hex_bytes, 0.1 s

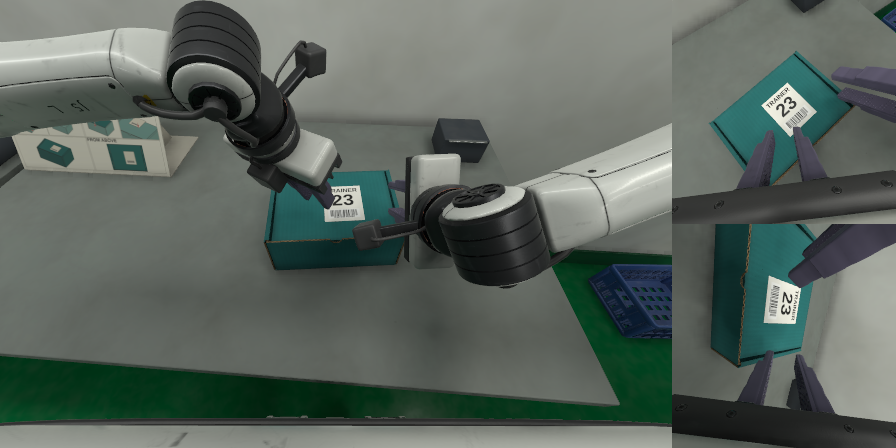R 105 326 314, -5 64 77, -3 -77 64, 34. L -31 315 310, 22 90 37, 85 0 -52, 30. Base. Head 0 52. Camera 484, 0 78 62, 100 0 0

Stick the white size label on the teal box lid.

800800800800800800BBA75876773E80080080088E800800800800800
